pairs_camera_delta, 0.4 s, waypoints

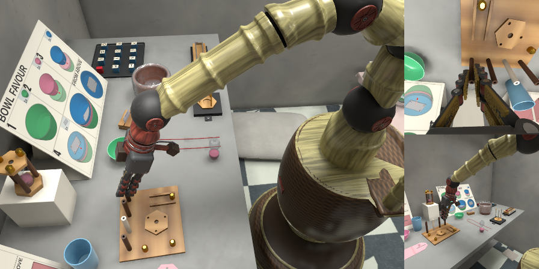R -197 137 832, -34 67 66, 25 74 -62, 10. Camera 801, 0 -64 -77

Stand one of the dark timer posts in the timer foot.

position x=+5 y=-87 z=-89 rotation rx=+0.1 ry=+0.8 rz=+1.2 grip=-10
